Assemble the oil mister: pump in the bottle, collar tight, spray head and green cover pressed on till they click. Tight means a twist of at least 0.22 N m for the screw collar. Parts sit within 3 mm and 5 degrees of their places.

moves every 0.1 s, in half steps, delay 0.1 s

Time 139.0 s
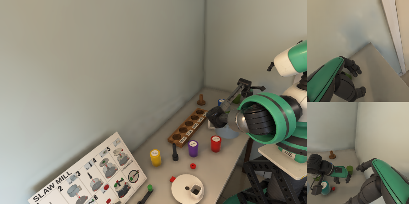C533 R673638502452586486472500596083t515497625i523593627m506597625r490540566l479539560e753650442 L642694513500600500438500421034t515477624i524429625m506429625r490460566l478461560e566662438

R493512502504496501500t500510500i500495499m501488500 L482400491498496499500
R484526508508492503500t500510500i500489500m501488500 L466402485498494496500
R476542512510488507500t500510500i500488500m500488500 L448412476498490493500
R468554516513486510500t500510500i500488500m500488500e492530477 L431426469496486492500
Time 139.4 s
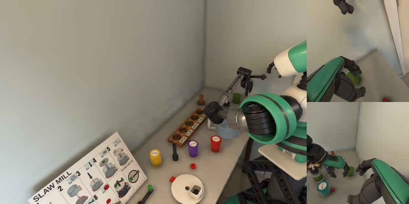C533 R671642503451586487468496595060t515509625i523585626m507582625r490540566l479539559e753652441 L638674511503600499441501419034t515477624i524429625m506429625r490460566l478461560e562656441

R464562518516484509500t500509500i500489500m500495500 L417444464496484489500
R463566520517482510500t500509500i500495500m500495500 L409458458497482488500e431502456
R462570521519480512500t500503500i500495500 L405468457495482486500
R462570521519482512500t500503500 L403470456494482488500
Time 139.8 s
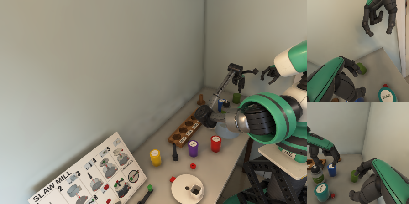C533 R663655508446584490457483589039t515520625i523573625m506573626r490540566l479539559e751658436 L620662503511599499452504412034t515477624i524429625m506429625r490460566l478461560e549655434

R460570520519482512500t500503499i500497499m500498499 L403474456494480488500
R460568520517482510500t500509498i500495499m500495499r500500498l500500498 L403474456494480488500
R458566513516484502500t500501500i501500500m500499500r499500500l500499500 L402474457495480486500
R454562505514486491500i500501501m500501501r500500501 L401474456495482486500
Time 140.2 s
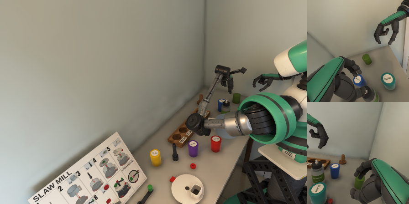C533 R654671512442581493447469579029t515525624i523569625m506569625r490540565l478539559e748664435 L600656494521598498465505406034t515477624i524429625m506429625r490460566l478461560e536657421

R453548493512490481500r500500501 L402474454495482486500
R458534483508494476500 L402474454494480488500
R466524479505498474500 L402474454494480488500
R471518479503500472500 L403474456495482486500
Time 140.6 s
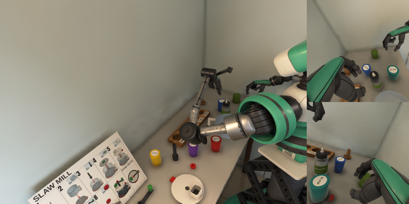C533 R645681510455589495437472573034t515522625i523571626m506571626r490540566l478538559e746663442 L579650485531595499480505402034t515477624i524429625m506429625r490460566l478461560e526656405

R472512477501502471500 L405474454495482486500
R474510478501502471500 L403472456495480486500
R474512478501502471500 L403472456495480486500
R475520477501502471500 L403474456495482486500
